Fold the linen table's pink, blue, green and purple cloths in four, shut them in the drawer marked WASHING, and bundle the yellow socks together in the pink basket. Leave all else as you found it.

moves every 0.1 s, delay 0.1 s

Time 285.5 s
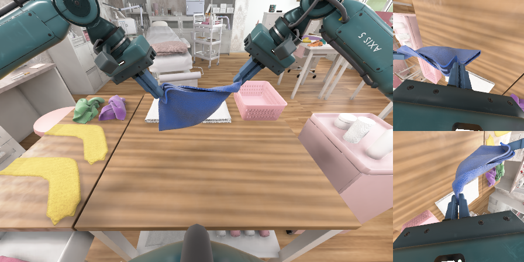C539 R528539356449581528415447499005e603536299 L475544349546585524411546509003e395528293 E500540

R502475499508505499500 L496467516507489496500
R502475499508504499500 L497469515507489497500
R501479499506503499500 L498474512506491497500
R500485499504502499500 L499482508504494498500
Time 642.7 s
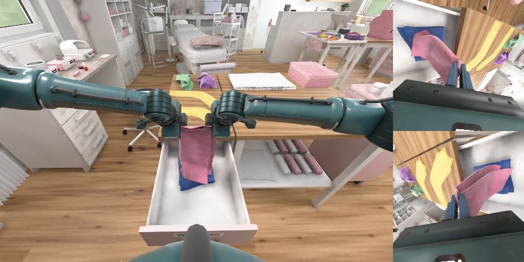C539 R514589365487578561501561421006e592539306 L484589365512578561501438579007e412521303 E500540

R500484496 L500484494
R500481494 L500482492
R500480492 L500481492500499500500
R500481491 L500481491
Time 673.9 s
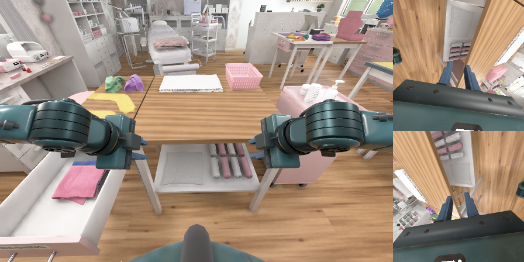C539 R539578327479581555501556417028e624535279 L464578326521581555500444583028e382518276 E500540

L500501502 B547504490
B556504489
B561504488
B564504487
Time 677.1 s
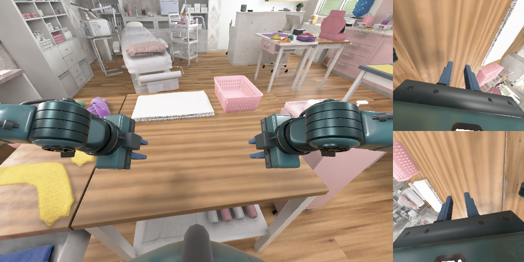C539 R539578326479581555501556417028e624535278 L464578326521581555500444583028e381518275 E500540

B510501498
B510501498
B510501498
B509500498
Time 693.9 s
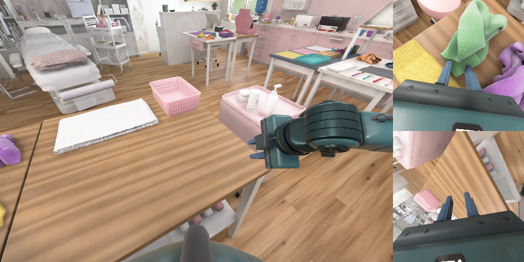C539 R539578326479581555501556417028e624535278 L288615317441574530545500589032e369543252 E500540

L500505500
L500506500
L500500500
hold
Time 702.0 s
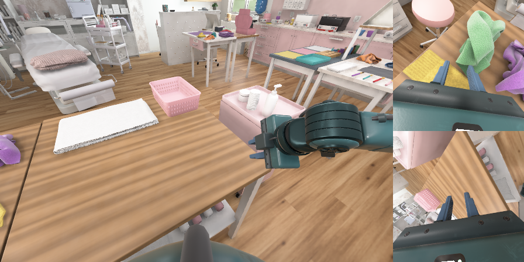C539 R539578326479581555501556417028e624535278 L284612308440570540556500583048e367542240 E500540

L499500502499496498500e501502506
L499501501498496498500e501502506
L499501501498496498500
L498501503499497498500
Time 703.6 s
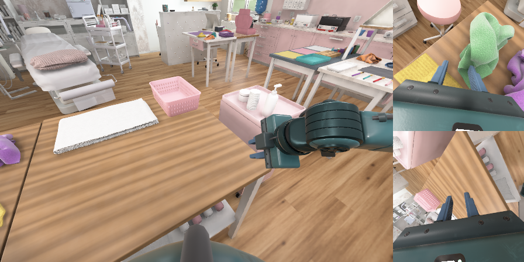C539 R539578326479581555501556417028e624535278 L279614313440573533549500587048e370551255 E500540

L496501504
L497499506
L497499503e508511512
L498501500e505508505
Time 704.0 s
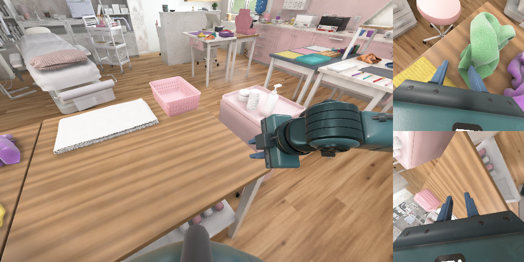C539 R539578326479581555501556417028e624535278 L277614315440573533549500587048e373555261 E500540

L499502497500499500500e501505499
hold
hold
hold
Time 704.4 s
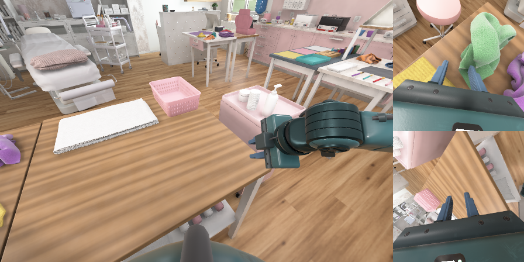C539 R539578326479581555501556417028e624535278 L277614314440573533548500588048e373556261 E500540

L499500500
hold
L500500500500500500460
L500500500500500500460
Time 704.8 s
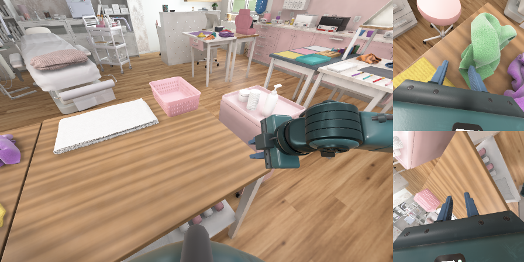C539 R539578326479581555501556417028e624535278 L277614314440573533548500588048e374556261 E500540

L500500500500500500460
L500500500500500500462
L500500500
hold
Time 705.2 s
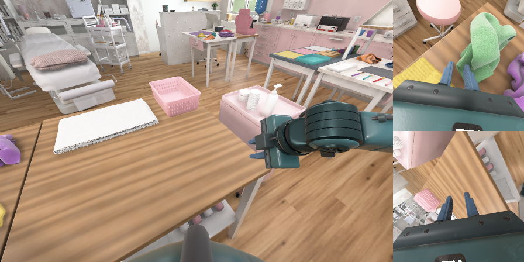C539 R539578326479581555501556417028e624535278 L277614314440573533548500588016e374556261 E500540

hold
hold
hold
hold
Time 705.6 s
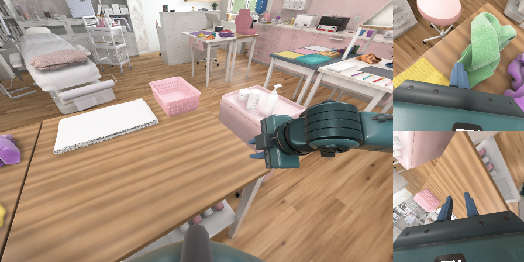C539 R539578326479581555501556417028e624535278 L277614314440573533548500588000e374556261 E500540

hold
L501499500
L503498499
L505497497
L508497496
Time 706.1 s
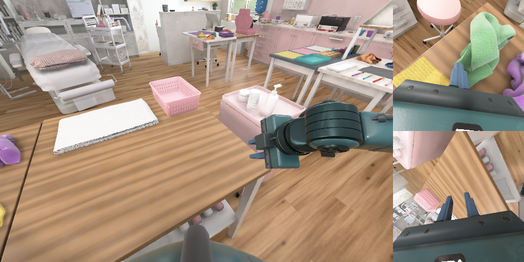C539 R539578326479581555501556417028e624535278 L278614314440573533548500588000e371554256 E500540

L509497496
L509497496
L508497497
L506498498
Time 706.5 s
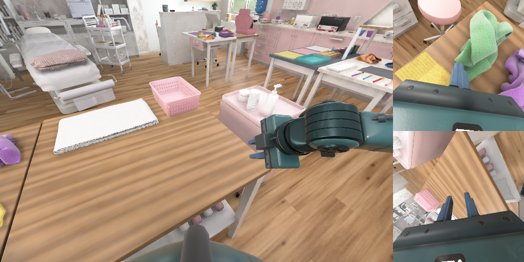C539 R539578326479581555501556417028e624535278 L281613312440573533548500588000e369549247 E500540

hold
L501500500
hold
hold
L501500500501499501540
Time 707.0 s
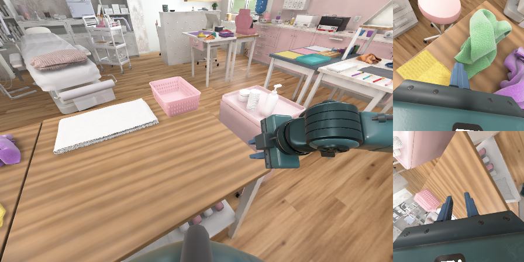C539 R539578326479581555501556417028e624535278 L282613312440573533548500588000e368548246 E500540

L503500500502498502540
L505499500503496504540
L506499501505495505540
L507500501505495504540
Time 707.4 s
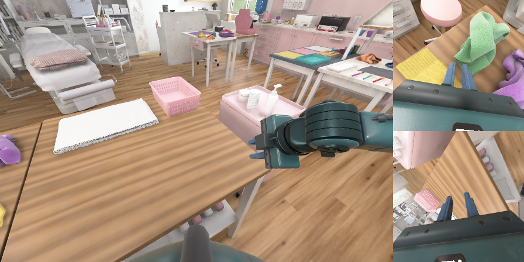C539 R539578326479581555501556417028e624535278 L284612312435568533544498590026e368546243 E500540

L508500501505495504540
L508500501505495505540
L507500501506495505540
L505499501505496504538
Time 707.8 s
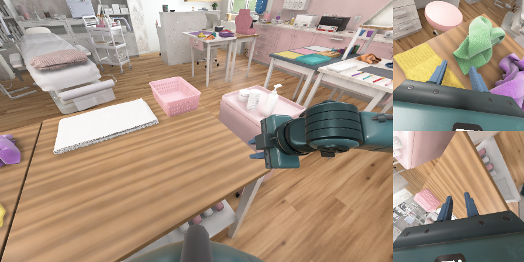C539 R539578326479581555501556417028e624535278 L287612313428560533538494592062e367544241 E500540

L504499501503497502500
L502499501502499501500
hold
hold
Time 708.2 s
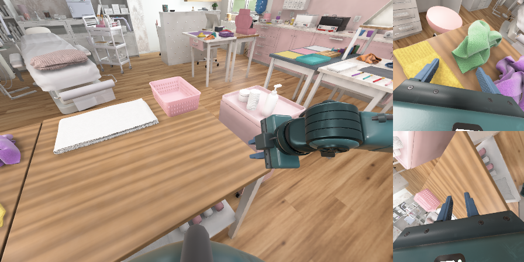C539 R539578326479581555501556417028e624535278 L288612313426558534536491593091e367544240 E500540

hold
L499497501
L497493501499500500500
L495488501499500499500
L493485502498500499500
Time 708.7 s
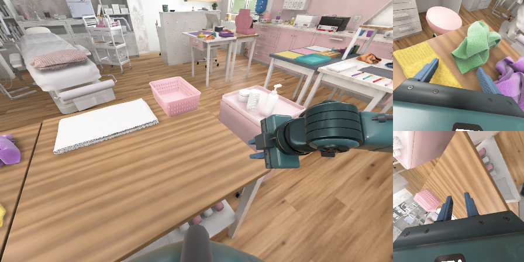C539 R539578326479581555501556417028e624535278 L287610313426558533536492593091e367544240 E500540

L491485503498501499500
L491487504498501499500
L489488504498501499500
L487490506498501499500
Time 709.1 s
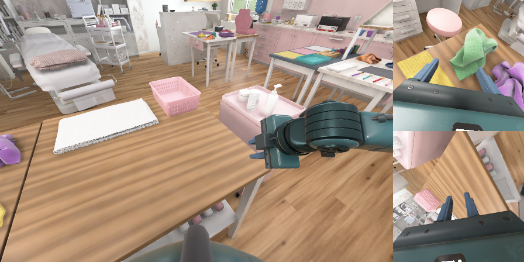C539 R539578326479581555501556417028e624535278 L284604314427560532536494593091e367544242 E500540

L485494507
L484499507499501500500
L484501507
L484503506
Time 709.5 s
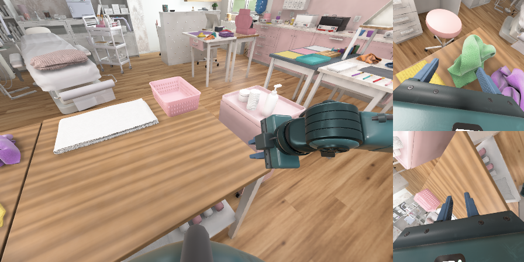C539 R539578326479581555501556417028e624535278 L277602317428562532538496593091e369549250 E500540

L487504505
L492504503
L496502502
hold
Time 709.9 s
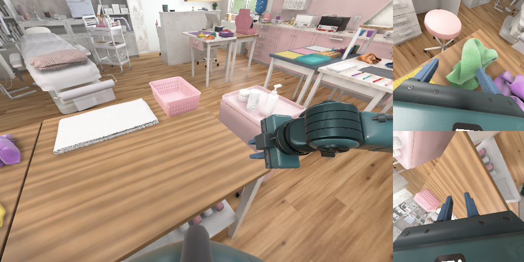C539 R539578326479581555501556417028e624535278 L273603319428562532538496592091e372554259 E500540

hold
hold
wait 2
R500501500 L500501500
hold
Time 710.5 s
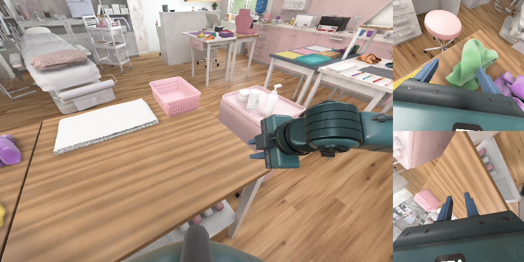C539 R539579326479581555501556417028e624535278 L273603319428562532538496593091e373554260 E500540

R500502500 L500502500
R500502500e500503500 L500502500e499501499
R500503500 L500503500
R500503500 L500503500
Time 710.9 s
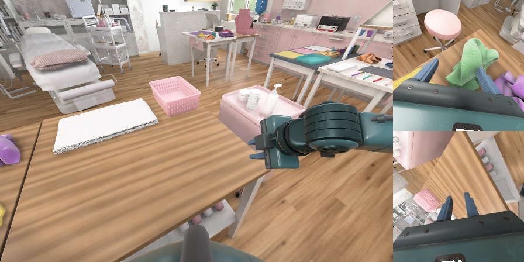C539 R539579326479581555501556417028e624535278 L273603319428562532538496593091e372553260 E500540

R500503500e500503500 L500503500e500503499
R500504500e500504500 L500504500e500504499
R500503500e500504500 L500504500e500504499
R500503500e500504500 L500503499e499503498
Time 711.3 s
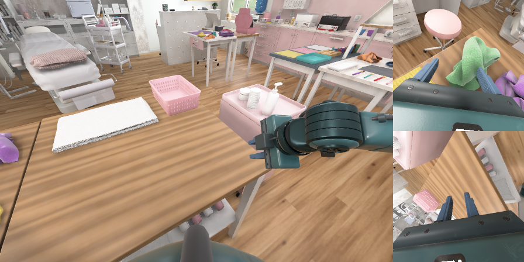C539 R539578326479581555501556417028e624535278 L273603319428562532538496593091e372553260 E500540

R500505500e500505500 L500504499e499504499
R500505500e500505500 L500505500e500505501
R500505500e500505500 L500506501e501506502
R500505500e500505500 L500505500e500505500
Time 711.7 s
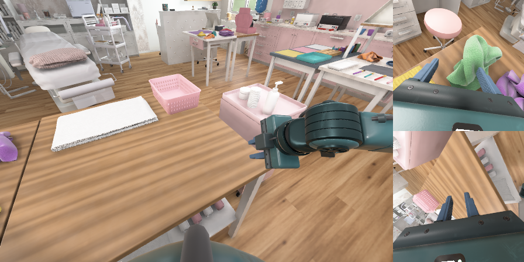C539 R539579326479581555501556417028e624535278 L273603319428562532538496593091e372553260 E500540

R500505500e500505500 L500505500e500505499
R500505500e500505500 L500505499e499505499
R500505500e500505500 L500505500e500505500
R500505500e500505500 L500505500e500505501
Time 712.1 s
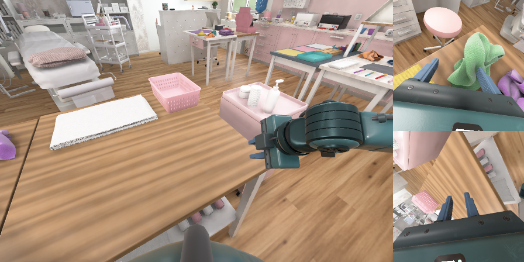C539 R539579326479581555501556417028e624535278 L273603319428562532538496593091e372553259 E500540

R500506500e500506500 L500506500e500506501
R500506500e500506500 L500506500e500506500
R500505500e500505500 L500506500e500506501
R500505500e500505500 L500506500e500505501
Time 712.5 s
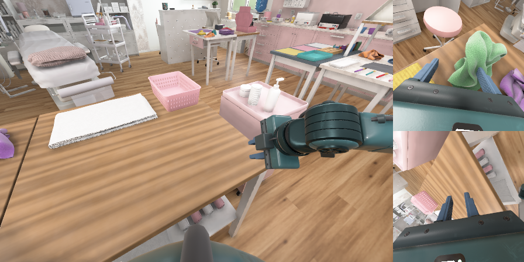C539 R539579326479581555501556417028e624535278 L273603319428561532538495593091e372553259 E500540

R500505500e500505500 L500507500e500505501
R500499500e500499500 L500500500500500500500e500499500
Le500497500
R499498500
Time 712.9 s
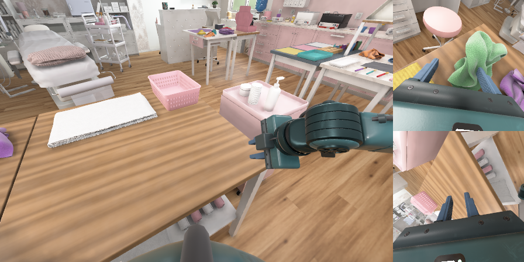C539 R539579327478581555501556417028e624536278 L272603319428561533538495592091e372553259 E500540

hold
L500501500
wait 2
L500501500499500500460
L500501500499500500460
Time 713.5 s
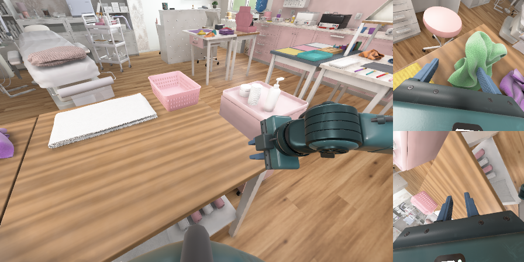C539 R539579326479581555501556417028e624536278 L272603319428561533538495592091e372553259 E500540

L500502500499500500460
L500502499499500500460
L500501499499500500460
L499501498499500500460
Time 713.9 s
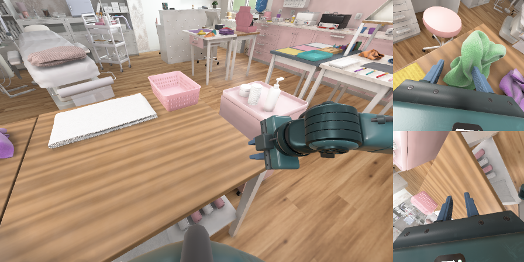C539 R539579326478581555501556417028e624536278 L273603320428561533538495592058e372553259 E500540

L499502499499500500460
L500502499499500500490
L500502499499500499490
L499502498499499499490
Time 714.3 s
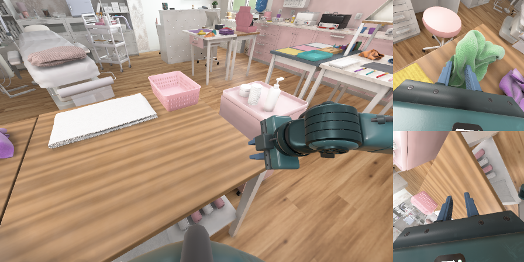C539 R539579326478581555501556417028e624536278 L272603319428561533538495592033e372553259 E500540

L500502500500499500490
L500502499500500500490
L500502499499500500490
L500502499499500500492
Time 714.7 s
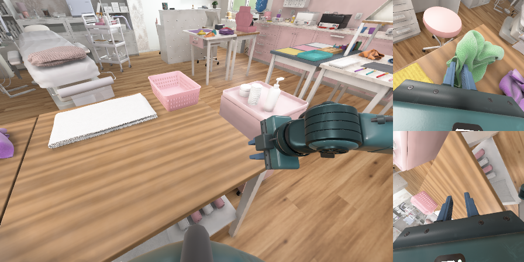C539 R539579326478581555501556417028e624536278 L272603320428561533538495592013e372553259 E500540

L500502500499500500493
L499502499499500499495
L500502499499500499495
L500502499499500500495
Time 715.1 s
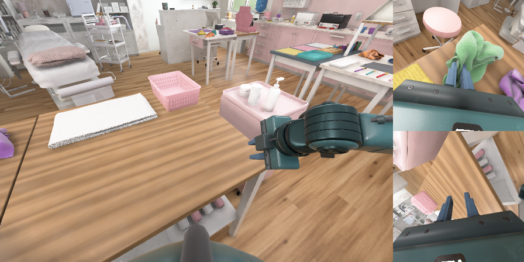C539 R539579326478581555501556417028e624536278 L272602320428561533538495592010e372553259 E500540

hold
hold
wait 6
L500501499
hold
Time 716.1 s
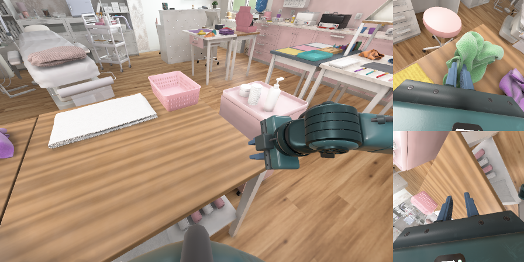C539 R539579326478581555501556417028e624536278 L273602320428561533538495592010e372553259 E500540

L499502499
hold
hold
hold
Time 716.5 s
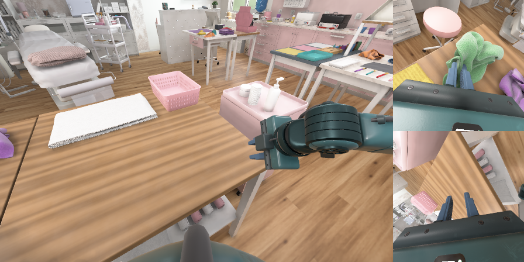C539 R539579326478581555501556417028e624536278 L272602320428561533538496592009e372553259 E500540

L501493499500499500500
L502484499501499502500
L503474499501500503500
L504467500502500504500
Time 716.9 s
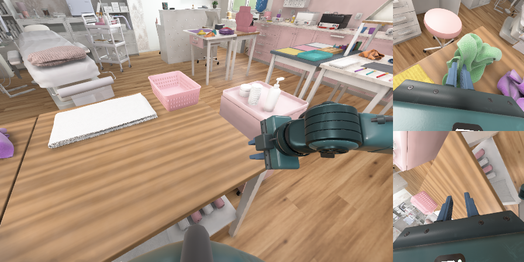C539 R539579326479581555501556417028e624536278 L273598319426559532537496593009e370549253 E500540

L504463500502500504500
L504464500502500504500
L503464500502501504500
L503464501501502504500
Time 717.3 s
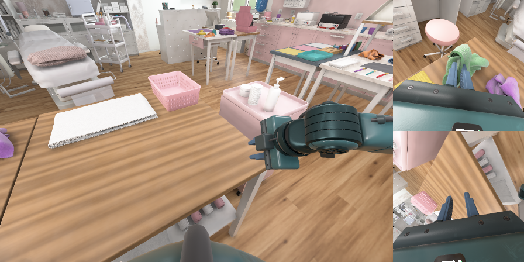C539 R539579326479581555501556417028e624536278 L275583319423554534538496593009e368543245 E500540

L502464500501502505500
L502464500501502505500
L502464500501502504500
L502464500501502504500
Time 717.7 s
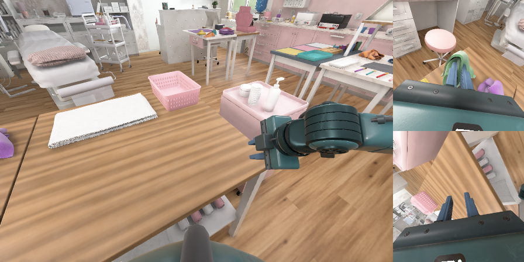C539 R539579326479581555501556417028e624536278 L276568319421549537540497591009e367539240 E500540

L503465500501502505500
L503464500501502505500
L503464500501502505500
L503464500502502505500
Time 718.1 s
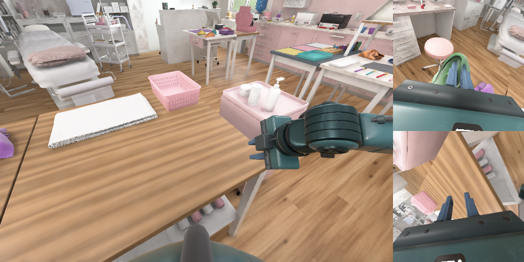C539 R539579326479581555501556417028e624536278 L277552319419543539543499590009e367537238 E500540

L504465500502502504500
L505464500501502504500
L507465499501503504500
L509466498502503503500
